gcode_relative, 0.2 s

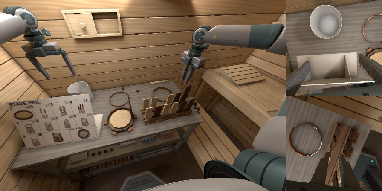R 572 -409 1136, 0 1 -100, -98 -18 0, 26. L 723 333 1199, 0 0 -100, 0 -100 0, 128. Base. Camera 136 -20 1508, 69 -17 -71, -24 -97 0

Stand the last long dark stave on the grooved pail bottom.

T1 G91 G1 X1.4 Y-31.8 Z-10.9 A0.0 B0.1 C-4.8 S25.8
T2 G91 G1 X-0.1 Y-0.3 Z0.1
